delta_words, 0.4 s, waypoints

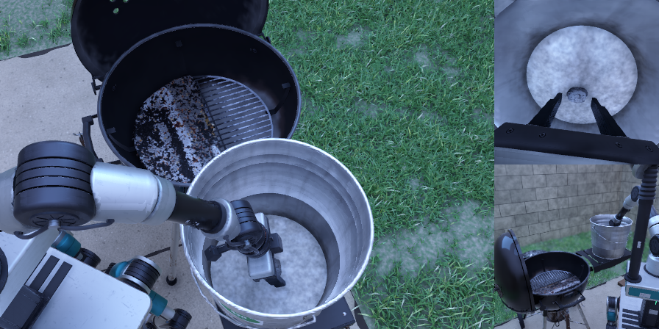R 76 1080 358, 31 95 4, -12 0 99, 72. Camera 1858, 1 87 50, 100 -1 0

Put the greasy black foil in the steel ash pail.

R right 1 up 21
